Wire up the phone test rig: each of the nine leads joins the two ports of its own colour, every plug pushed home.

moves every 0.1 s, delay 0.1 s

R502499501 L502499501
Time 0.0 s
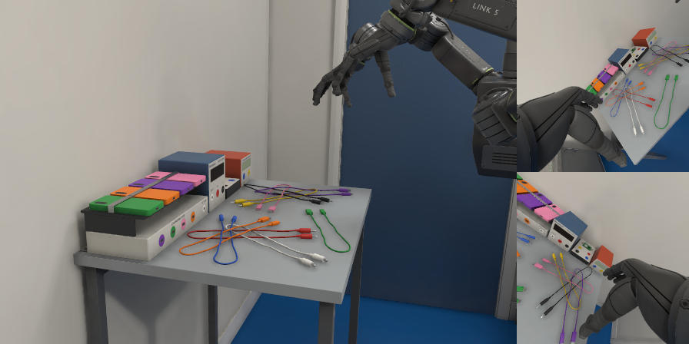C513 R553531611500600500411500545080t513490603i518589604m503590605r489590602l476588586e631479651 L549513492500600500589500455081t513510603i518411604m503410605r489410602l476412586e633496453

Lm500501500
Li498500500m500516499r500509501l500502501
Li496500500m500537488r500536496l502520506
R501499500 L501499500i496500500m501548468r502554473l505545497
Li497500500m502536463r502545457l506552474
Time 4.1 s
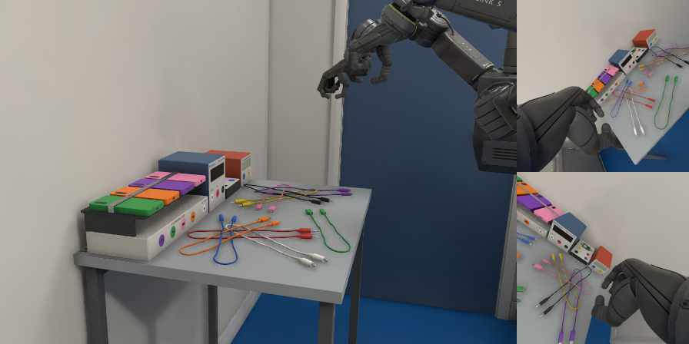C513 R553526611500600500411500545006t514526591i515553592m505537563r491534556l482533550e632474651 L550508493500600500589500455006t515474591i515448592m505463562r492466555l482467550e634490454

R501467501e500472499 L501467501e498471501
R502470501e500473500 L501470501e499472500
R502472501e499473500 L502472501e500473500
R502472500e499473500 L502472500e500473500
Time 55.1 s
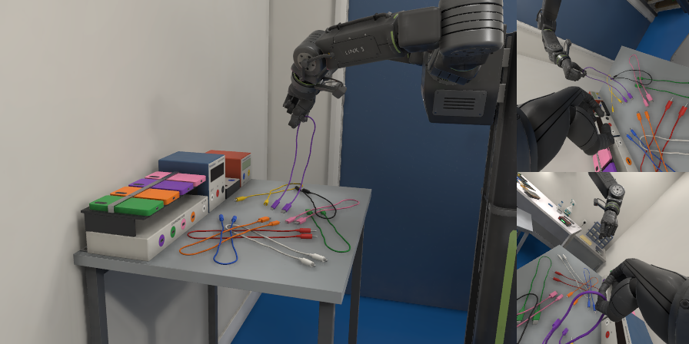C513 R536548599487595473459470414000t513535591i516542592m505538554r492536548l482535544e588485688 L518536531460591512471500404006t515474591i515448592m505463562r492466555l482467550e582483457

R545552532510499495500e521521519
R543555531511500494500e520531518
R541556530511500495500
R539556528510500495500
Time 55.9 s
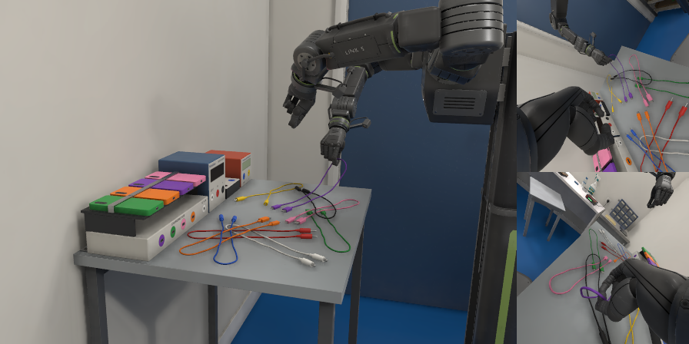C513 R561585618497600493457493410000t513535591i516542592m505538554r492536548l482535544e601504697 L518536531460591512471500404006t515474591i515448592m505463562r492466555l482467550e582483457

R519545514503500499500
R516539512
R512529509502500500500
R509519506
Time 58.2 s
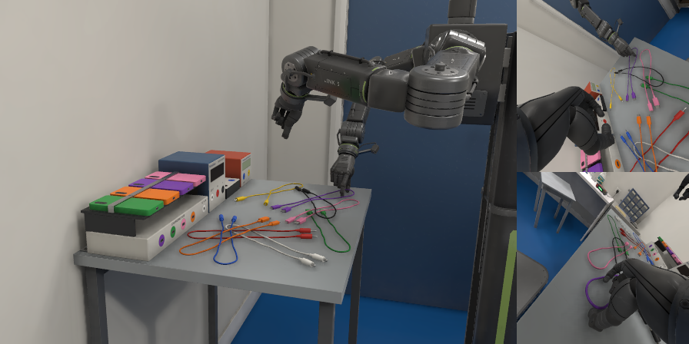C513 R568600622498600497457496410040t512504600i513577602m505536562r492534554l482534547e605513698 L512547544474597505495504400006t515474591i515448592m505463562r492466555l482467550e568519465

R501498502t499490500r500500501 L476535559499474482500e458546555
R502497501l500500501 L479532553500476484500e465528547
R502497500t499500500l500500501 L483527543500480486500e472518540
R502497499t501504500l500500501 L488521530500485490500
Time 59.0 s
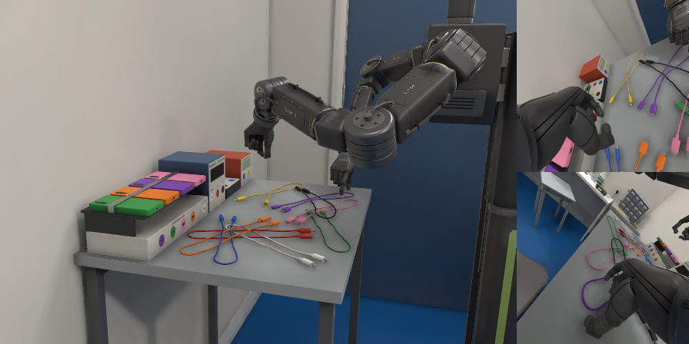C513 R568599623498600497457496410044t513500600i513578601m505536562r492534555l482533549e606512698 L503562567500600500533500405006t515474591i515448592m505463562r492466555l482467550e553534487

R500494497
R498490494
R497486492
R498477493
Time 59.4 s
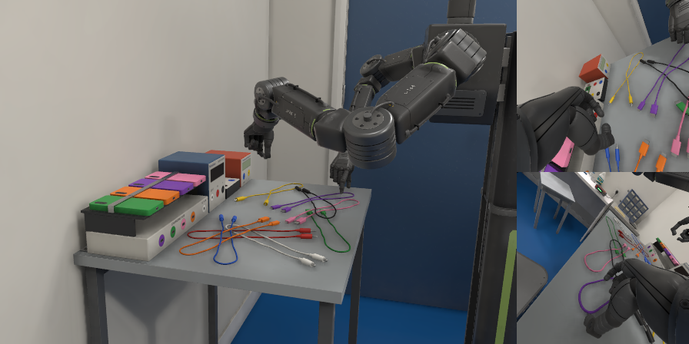C513 R567596621498600497457496410044t513500600i513578601m505536562r492534556l482533550e606511698 L503562567500600500533500405006t515474591i515448592m505463562r492466555l482467550e553534487

R499468495
R501459498
R503454502e511472508
R507454510e525476512
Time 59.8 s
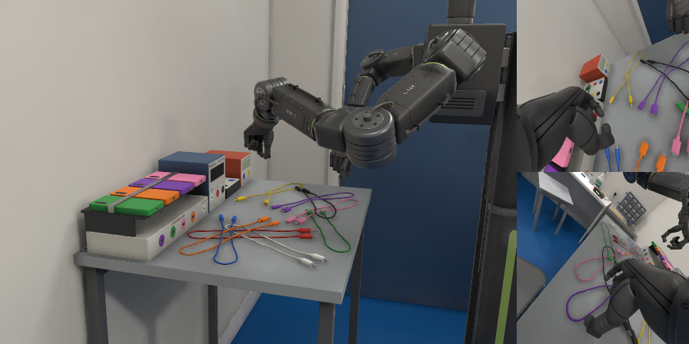C513 R567582621498600497457496410044t513500600i513578601m505536562r492534556l482533550e607504700 L503562567500600500533500405006t515474591i515448592m505463562r492466555l482467550e553534487

R513456519e540480515
R521461532500500499500e559486517
R528465543e575492514
R533469552
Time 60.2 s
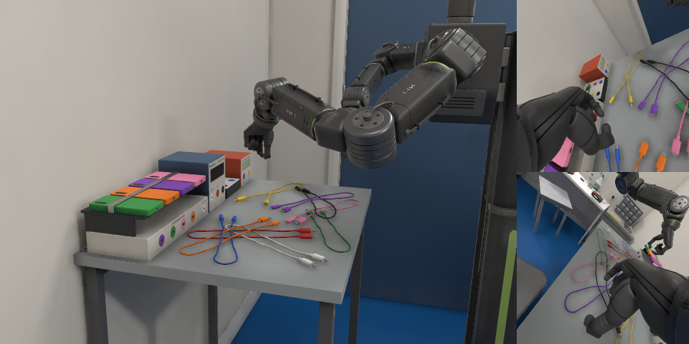C513 R573569632498600497457497410044t513500600i513578601m505536562r492534556l482533550e625499705 L503562567500600500533500405006t515474591i515448592m505463562r492466555l482467550e553534487

R536470557
R538471559
R538473559
R535475554
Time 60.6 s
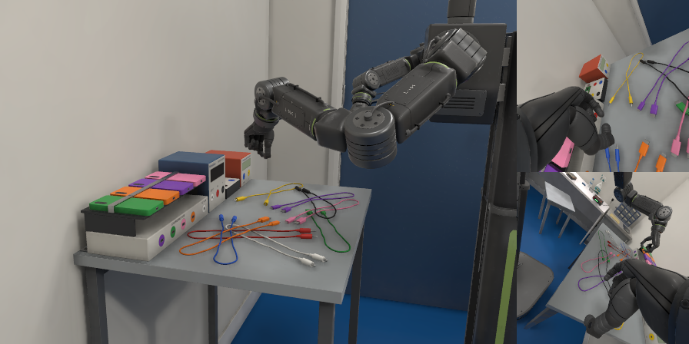C513 R585559652498600497457496410044t513500600i513578601m505536562r492534556l482533550e658500703 L503562567500600500533500405006t515474591i515448592m505463562r492466555l482467550e553534487

R530479547
R523484535500499499500
R515490524e522508489
R509494514e511506494
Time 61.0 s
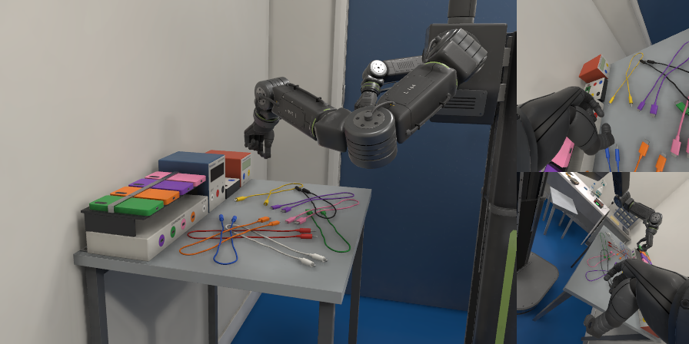C513 R593554663498600496458496410044t513500600i513578601m505536562r492534556l482533550e673503697 L503562567500600500533500405006t515474591i515448592m505463562r492466555l482467550e553534487

Re503502498
hold
hold
hold
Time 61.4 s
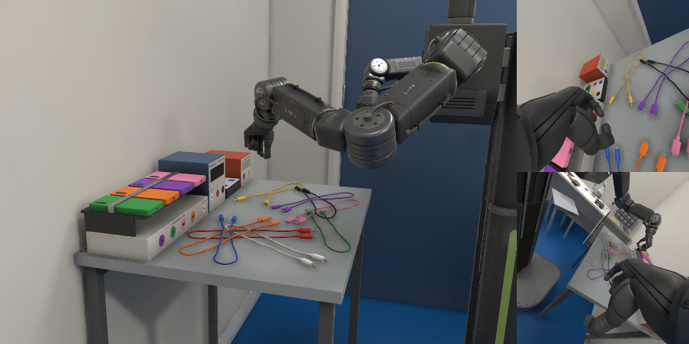C513 R593554664499600496458496409044t513500600i513578601m505536562r492534556l482533550e674503696 L503562567500600500533500405006t515474591i515448592m505463562r492466555l482467550e553534487

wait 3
L500500498
hold
L500500498
hold
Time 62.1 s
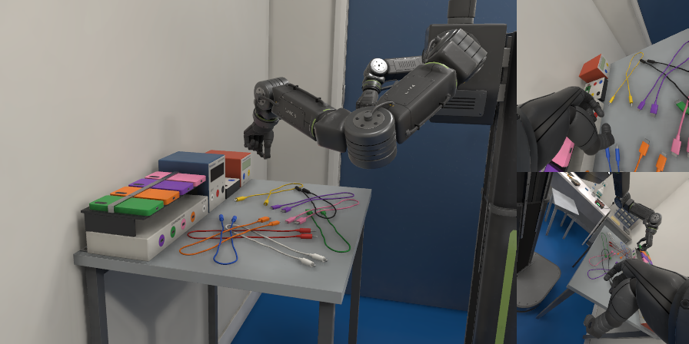C513 R593554664499600496458496409044t513500600i513578601m505536562r492534556l482533550e674503696 L502562567500600500533500405006t515474591i515448592m505463562r492466555l482467550e553534487

hold
R494502496500504500500t500502498i500498497
R486505491500508500500t500507492i500492491
R471512483499517499500t500512490i500488490
R457517477499525499500t500512492i501489493
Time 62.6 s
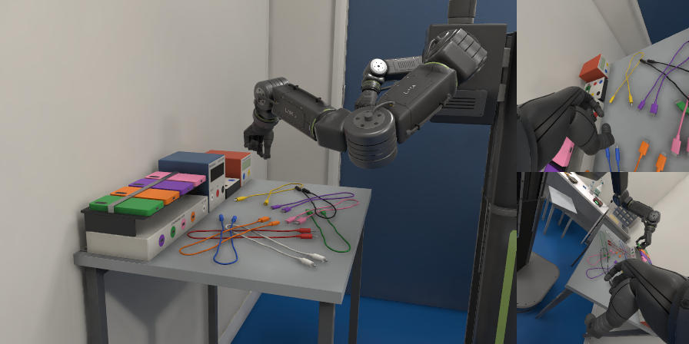C513 R589556662499600496450497413033t513507594i513570594m505536562r492534556l482533550e670502698 L503562567500600500533500405006t515474591i515448592m505463562r492466555l482467550e553534487

R445522471498531499500t500510496i501490497
R438524466498535499500t501511499i501489500
R435525463497537500500t501510500i501489500
R434524461496537500500t501508500i500495500e406500507
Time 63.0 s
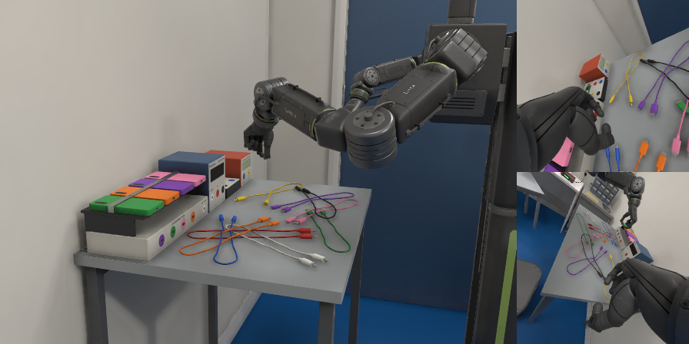C513 R569564652501600496421499438014t514520591i514557592m505536562r492534556l482533550e648499705 L502562567500600500533500405006t515474591i515448592m505463562r492466555l482467550e553534487

R433524460496537501500i501496500e403507498
R433524460496537501500t500501500i500499500
R432524460496538502500t500496499i501495499m500500499r500500499l500500499
R432524461496539503500t500497500i500499500m500500501r499500500l500499500
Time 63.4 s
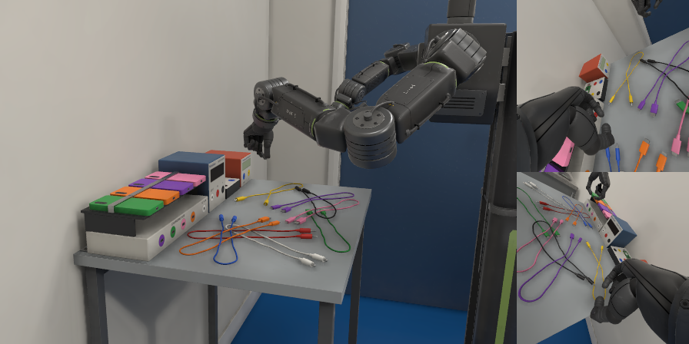C513 R550572642501600492404499471008t514524591i515554592m505536562r492534556l482533550e616504703 L502562567500600500533500405006t515474591i515448592m505463562r492466555l482467550e553534487

R432524461497539503500t501500500r500500501
R433525462497539503500t500503499i500499499m500500499r500500499e426541448
R433525462497539503500t500501500i500501500m500501500r501500500e431537440
R434525462497539503500t500501500i500499500
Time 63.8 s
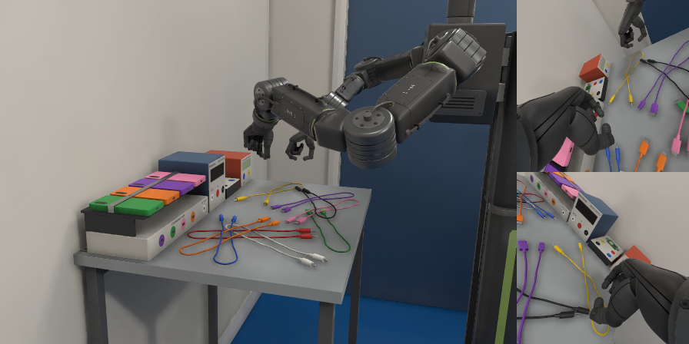C513 R524582628495599489402497520007t514524590i515552591m505537562r492534555l482532550e591517688 L502562567500600500533500405006t515474591i515448592m505463562r492466555l482467550e553534487

R434525462497539503500t500503499i500497499m500500499r500500499l500501499
R436525463497538503500t500501500i500500501m500499500r499500500l500501500
R442523467498535503500t500503499i500498499m500500499r499500499l500501499
R451520471498530502500t500500501i500502501m500500501r500500501l500500501
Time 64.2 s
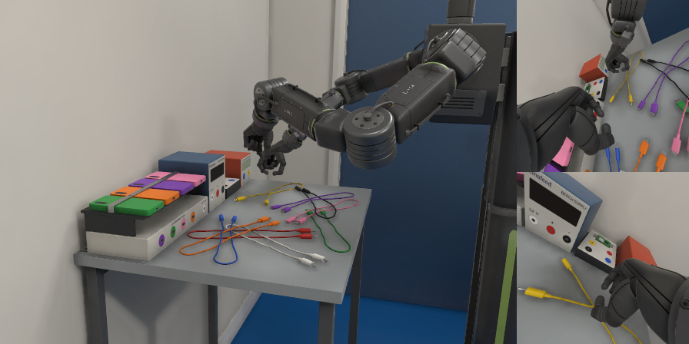C513 R501590615488599490419497559005t514526590i515551591m506536562r491534555l482533550e574527662 L502563567500600500533500405006t515474591i515448592m505463562r492466555l482467550e553534487

R464514479499523502500
R477509486499516502500
R488504494
R495501498500504501500
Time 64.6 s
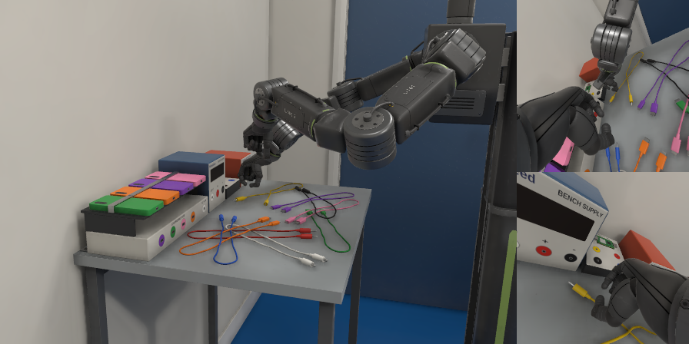C513 R491594609485598491434497575006t514526590i515552592m506537562r492534556l482533550e569531644 L502563566500600500533500405006t515474591i515448592m505463562r492466555l482467550e553534487

hold
hold
hold
hold
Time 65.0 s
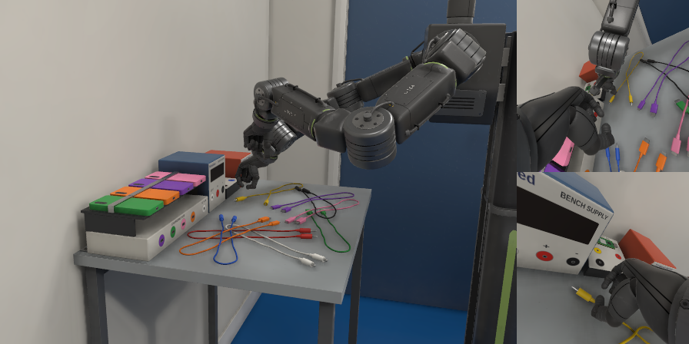C513 R490595609485598491434496575006t514526590i515553592m506537562r492534556l482533550e569531643 L502563567500600500533500405006t515474591i515448592m505463562r492466555l482467550e553534487

hold
R502499502
hold
hold
hold
